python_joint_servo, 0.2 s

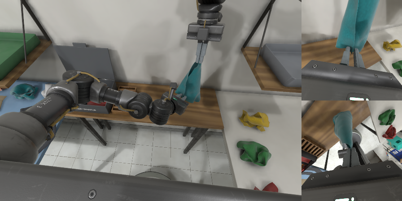R joints 122 -4 -139 63 -79 65 163, 562 -139 360, -30 -6 -95, -38 -91 17, 2. L joints 66 10 -103 109 3 -68 85, 521 -107 168, 73 -49 -47, -56 -83 1, 13. Torso joints 794. Base. Head 6 54. Camera 123 7 679, 58 6 -81, 10 -99 0
right.servo_j([2.133, -0.072, -2.433, 1.094, -1.374, 1.127, 2.837])
right.gripper.move(0.002)
left.servo_j([1.155, 0.183, -1.805, 1.908, 0.044, -1.192, 1.486])
left.gripper.move(0.013)
torso.move(0.794)
base.move(0.000, 0.000, 0.000)
head.move(0.100, 0.951)

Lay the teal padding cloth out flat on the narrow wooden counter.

right.gripper.move(0.000)
left.servo_j([1.156, 0.183, -1.806, 1.905, 0.045, -1.189, 1.485])
